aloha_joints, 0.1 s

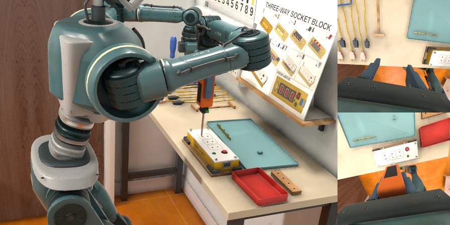R joints 105 8 -93 98 -76 86 -91, 377 49 227, 1 1 -100, 0 -100 -1, 42. L joints 98 67 -93 104 94 -93 27, 442 341 194, 1 0 -100, -18 -98 0, 72. Torso joints 391. Base. Camera -215 -1203 732, 33 86 -39, 94 -33 6
[1.713, 1.167, -1.631, 1.814, 1.638, -1.619, 0.468, 0.65, 1.835, 0.140, -1.627, 1.706, -1.324, 1.509, -1.593, 0.38, 0.391, 0.000, 0.000, 0.000]

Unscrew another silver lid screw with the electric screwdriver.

[1.712, 1.168, -1.631, 1.816, 1.637, -1.619, 0.469, 0.65, 1.836, 0.301, -1.626, 1.839, -1.327, 1.523, -1.619, 0.26, 0.391, 0.000, 0.000, 0.000]
